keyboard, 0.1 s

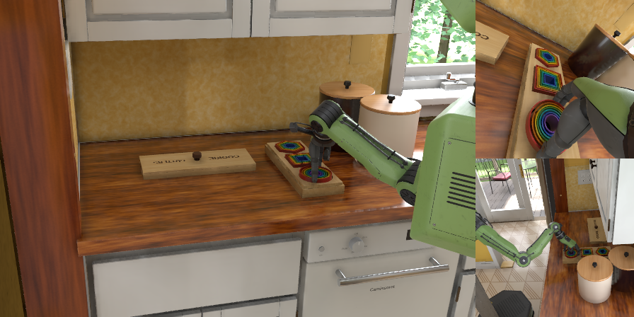R 238 659 1471, -1 100 -1, 17 1 99, 88, tips 14 -6 125, 24 97 125, 6 97 125, -11 43 56. Base. Camera 710, 1 39 92, 100 -2 0

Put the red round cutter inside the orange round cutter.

> z3 thumb 0 -2 0 index 0 2 0 middle 0 2 0
